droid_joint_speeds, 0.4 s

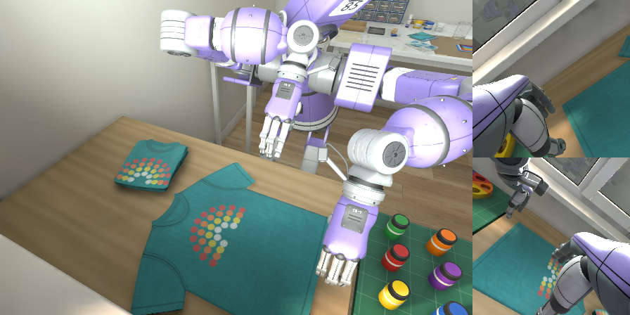R joints 154 14 -83 118 -96 98 -77, 416 58 1007, 0 0 -100, 100 0 0, 96, tips 15 -12 123, 21 106 124, 4 106 125, -13 107 122. L joints -27 129 66 99 77 -60 53, 620 225 922, 0 0 -100, -100 0 0, 44, tips 15 -17 124, 21 -76 125, 4 -76 125, -12 -77 122. Torso joints 278. Base. Camera 913 176 1404, -66 -33 -67, -44 90 -1

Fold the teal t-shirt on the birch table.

[-0.06, 0.19, -0.04, -0.02, -0.09, -0.06, -0.21, 0.19, 0.000, 0.034, 0.003, 0.000, -0.034, 0.003, 0.000, -0.035, 0.000, 0.000, -0.036, 0.000, -0.04, 0.05, -0.01, -0.07, -0.01, 0.04, 0.00, 0.54, 0.000, 0.000, 0.000, 0.000, 0.000, 0.000, 0.000, 0.000, 0.000, 0.000, 0.000, 0.000, 0.000, 0.000, 0.000, 0.000]
